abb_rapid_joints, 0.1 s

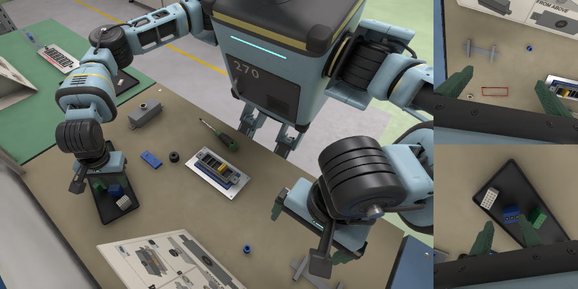R joints 107 22 -93 68 87 -85 3, 600 -145 918, 0 -1 -100, 70 -71 0, 44. L joints 130 62 -98 110 101 -95 48, 451 326 1066, 0 0 -100, 0 -100 0, 110. Torso joints 449. Base. Camera 656 293 1504, -47 -41 -78, -65 76 -1
T_ROB_R: MoveAbsJ [107.0,21.5,-92.8,68.3,87.4,-84.6,2.6], vmax, fine, tool0;
T_ROB_R: g_MoveTo 43.7;
T_ROB_L: MoveAbsJ [130.2,62.2,-97.6,109.9,101.2,-95.4,47.7], vmax, fine, tool0;
T_ROB_L: g_MoveTo 110.0;
Set_torso [448.7];
Set_base [0.0,0.0,0.0];

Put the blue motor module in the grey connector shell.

T_ROB_R: MoveAbsJ [106.4,21.8,-92.7,66.9,87.1,-84.2,2.5], vmax, fine, tool0;
Set_base [-0.1,0.0,0.0];
